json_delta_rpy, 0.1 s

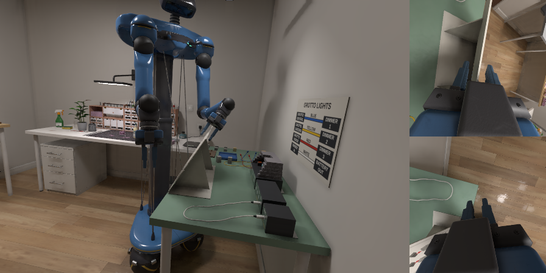R 592 -375 179, 31 -10 -95, -37 -93 -3, 22. L 463 -15 238, 4 -65 -76, -60 -62 50, 40. Base. Camera 1199 -622 422, -76 62 -20, 61 79 8

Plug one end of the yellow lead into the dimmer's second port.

{"left": {"position": {"x": -0.2, "y": 2.1, "z": 3.8}}}
